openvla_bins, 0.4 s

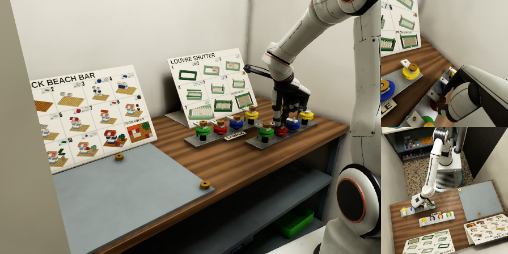R 339 -24 1103, 0 91 42, 66 -32 68, 13, tips 20 42 177, 22 89 178, 9 63 99, -14 59 89, -31 58 80. Base. Camera 1330, -1 -91 -41

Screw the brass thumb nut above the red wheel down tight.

128 129 128 128 128 128 11 113 134 128 142 122 128 128 128 128 128 128 128 128 128 128 128 128 128
